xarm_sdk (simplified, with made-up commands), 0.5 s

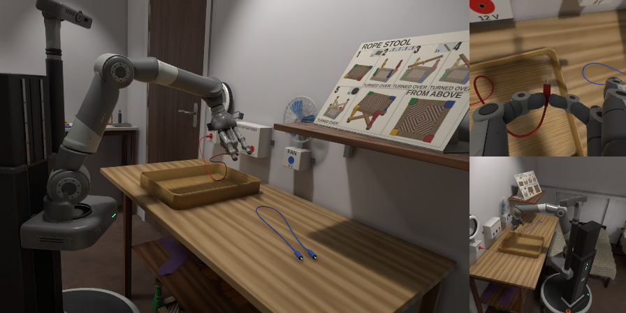R 582 306 165, 39 -9 -92, 33 -92 23, 4, tips 0 -16 159, 30 106 172, 0 11 161, -30 94 176. Base. Camera 569 -978 439, 2 98 -22, 100 0 8
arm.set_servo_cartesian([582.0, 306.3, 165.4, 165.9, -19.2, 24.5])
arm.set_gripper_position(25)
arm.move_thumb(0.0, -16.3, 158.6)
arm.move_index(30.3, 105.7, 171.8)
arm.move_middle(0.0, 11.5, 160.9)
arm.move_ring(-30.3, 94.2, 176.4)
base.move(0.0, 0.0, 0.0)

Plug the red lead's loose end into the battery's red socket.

arm.set_servo_cartesian([592.2, 380.2, 173.0, 165.0, -19.2, 43.1])
arm.set_gripper_position(0)
arm.move_thumb(0.0, 3.4, 145.2)
arm.move_index(30.3, 108.2, 170.1)
arm.move_middle(0.0, -18.7, 138.5)
arm.move_ring(-30.3, 94.3, 176.3)
base.move(0.2, 0.0, 0.0)
